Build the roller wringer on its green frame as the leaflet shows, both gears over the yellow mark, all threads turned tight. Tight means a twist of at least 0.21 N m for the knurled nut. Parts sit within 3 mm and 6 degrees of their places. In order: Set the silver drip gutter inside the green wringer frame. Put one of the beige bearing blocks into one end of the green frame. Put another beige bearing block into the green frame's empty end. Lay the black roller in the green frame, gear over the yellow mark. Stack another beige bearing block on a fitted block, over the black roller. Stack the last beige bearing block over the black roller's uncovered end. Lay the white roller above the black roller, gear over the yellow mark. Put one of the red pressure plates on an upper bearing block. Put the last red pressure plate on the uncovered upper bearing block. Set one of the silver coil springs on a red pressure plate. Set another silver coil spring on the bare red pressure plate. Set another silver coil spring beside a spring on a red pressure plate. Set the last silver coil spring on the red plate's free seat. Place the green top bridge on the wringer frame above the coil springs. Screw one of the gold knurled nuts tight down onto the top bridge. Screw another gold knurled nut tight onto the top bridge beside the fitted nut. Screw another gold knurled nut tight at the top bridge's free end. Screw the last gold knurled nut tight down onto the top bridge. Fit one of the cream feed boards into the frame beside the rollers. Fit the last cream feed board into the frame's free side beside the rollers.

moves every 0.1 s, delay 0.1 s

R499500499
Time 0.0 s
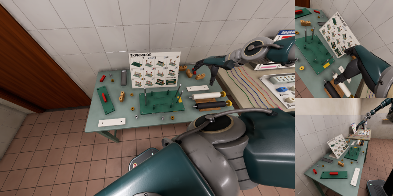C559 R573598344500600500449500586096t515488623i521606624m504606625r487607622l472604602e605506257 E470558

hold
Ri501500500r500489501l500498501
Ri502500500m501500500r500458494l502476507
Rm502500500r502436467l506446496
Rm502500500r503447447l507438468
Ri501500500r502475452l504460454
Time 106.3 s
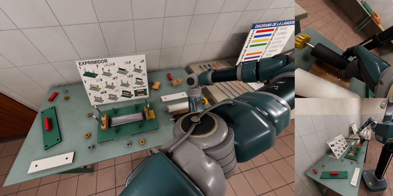C554 R569637318499600500524501403041t515519625i524575626m507575625r491541560l479540554e602536299 E456553

R498496499i498484496r499501497l500500498
R492487498
R485475497
R476462497501500499500r500501498l500501499
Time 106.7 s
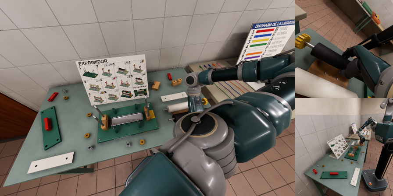C554 R566632318499600500524501403041t515519625i524575626m507575625r490541557l479540552e602535297 E456553

R469453496
R465448495500501499500
R463448496e500510504
R459451496500500499500e496515515
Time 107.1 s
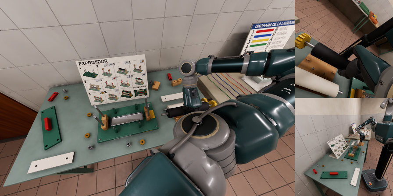C554 R552611316501600501523501403041t515519625i524575625m507575625r490542556l478541551e603536297 E456553

R455456497
R450463497
R445469498500500499500
R442476499
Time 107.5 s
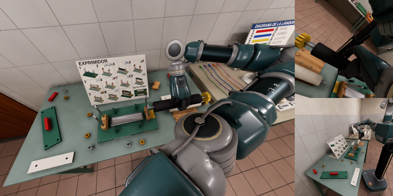C554 R528593315503600502524501403041t515519624i524575625m507575625r490542556l478541551e595546313 E456553

R439483500500501499500
R438490499
R437497499e436534542
R438501499501500499500e434527534
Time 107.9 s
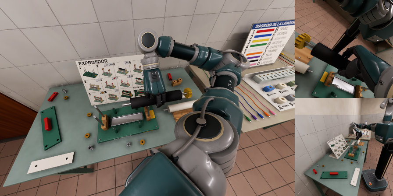C554 R501591315504600501523500403041t515519624i524575625m507575625r490542556l478541551e570563334 E456553

R438503499e437516526
R438507500500501500500e443501519
R442513500500501500500e448498513
R454528500501500500500e459510506
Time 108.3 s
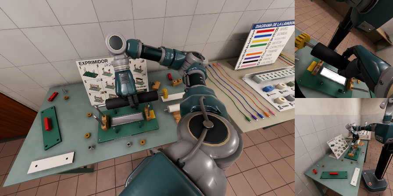C554 R479594316505600501523500403041t515519624i524575625m507575625r490542556l478541551e544567344 E456553

R468543500501500500500e475517501
R484550499e491520497
R496549499e501518496
R501542499
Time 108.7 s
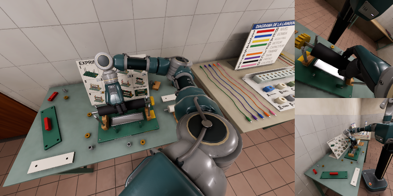C554 R470617316506600502523500403041t515519624i524575625m507575625r490542556l478541551e537575343 E456553

R501532499
R500520498
R500511498
R501504499
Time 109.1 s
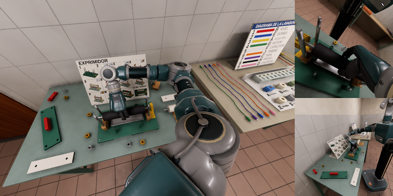C554 R470625316505600502523500403041t515519624i524575625m507575625r490542556l478541551e538579342 E456553

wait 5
R500497498
hold
R500497498
hold
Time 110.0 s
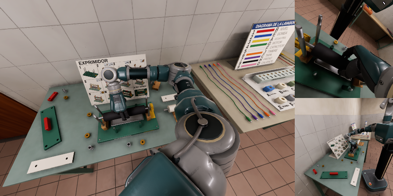C554 R470625316505600502523500403041t515519624i524575625m507575625r490542556l478541551e538579342 E456553

hold
R500506498
R501513498
R501514498
R500511499
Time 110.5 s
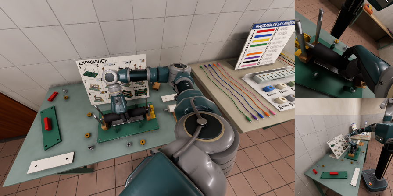C554 R470631316505600502522500403041t515519624i524575625m507575625r490542556l478541551e538581341 E456553

R500508498t504532490r500501500l500501500
R500506498
R500504499501500500500
R500503499
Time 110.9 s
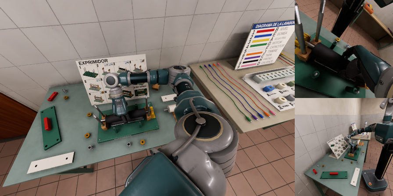C554 R470634316505600502523501403041t515519624i524575625m507575625r490543556l478542551e538583341 E456553

R500501499
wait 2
R500498498t502524494i499488498m499487497
R500494498t501508499i500496499m500496499
R499482498t500499500i500501500m500501500
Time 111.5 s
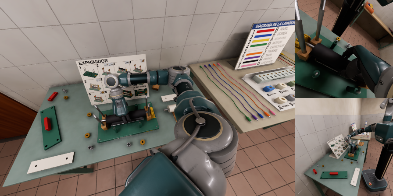C554 R470635316505600502523501403042t515518624i524575626m506575626r490543556l478542551e538583341 E456553

R500470501t500499500i500501500m500501500
R507467516501499499500t500499500i500502500m500502500
R518472534501498496500t500496500i500504500m500504500r500499502l500499501e510480504
R526481547501498495500t500491500i500509500m500509500l501498503e513477504
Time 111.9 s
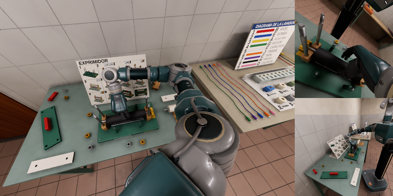C554 R474622323508600503524501403046t515516625i524578626m507578626r490543556l478542551e540577343 E456553

R532489552501498494500r500498506l501498506e515471504
R538495551501498494500i500505500r500499504l500500504e518472502
R544497547502498494500t500498500l500499503e521477499
R550501539503497494500r500500502l500500502e523480497
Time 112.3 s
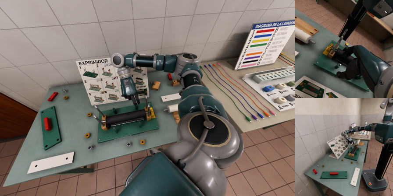C554 R487620343514599504527500404061t515509625i524585626m507585626r490541562l478540556e548566343 E456553

R554505533503497493500e524485495
R557507529502498493500r500500502l500500502e527492492
R558508528502498494500r500500502
R558508527502497494500r500500502
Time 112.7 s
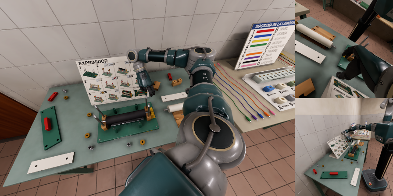C554 R511622358523597508530501405062t515508625i524585626m507585626r490541564l478540558e560561340 E456553

R557508527503497493500r500500502l501500501e518494493
R557507527503497493500e516493493
R555507529503497493500e512497494
R542507535504497491500e496503502
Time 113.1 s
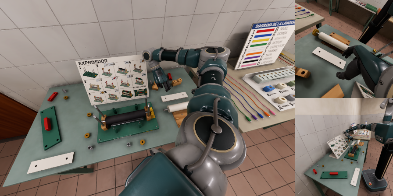C554 R539626373533594512534500406062t515508625i524585626m507585626r490541566l479540559e567559337 E456553

R525507541504496489500e477504510
R510507539504495490500
R502507532504496492500
R501508519503497495500
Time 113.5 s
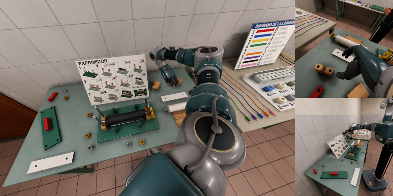C554 R547629390544588518539500408062t515508625i524585626m507585626r490541566l479540559e557561341 E456553

R502508507
R502505501
R500501499501500500500
hold
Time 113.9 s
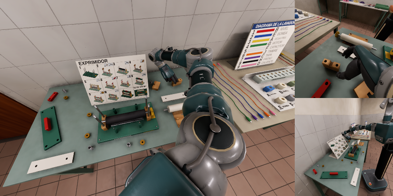C554 R548631392545587520540500408062t515508625i524585626m507585626r490541566l479540559e554562341 E456553

hold
hold
R503508500t500502500i500498500m500497500
R507517502t500504500i500495500m500495500
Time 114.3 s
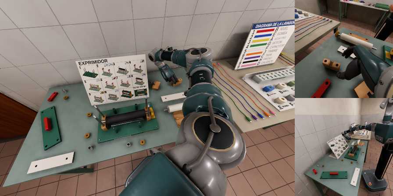C554 R548632393545587520540501408061t515508625i524585626m507585626r490541566l479540559e554563342 E456553

R510521503t500504500m500495500
R510520503t500504500i500495500m500494500
R508516502t500504500i500495500m500494500
R506512501t500504500i500495500m500494500
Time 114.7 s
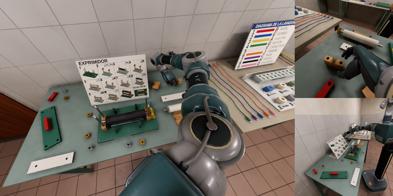C554 R552641394545587520540500408050t515513625i524579626m507578626r490541566l479540559e551567342 E456553

R505509500t500504500i500494500m500494500
R503506500t500504500i500494500m500494500
R502502499t500504500i500494500m500494500
Rt500505500i500494500m500494500
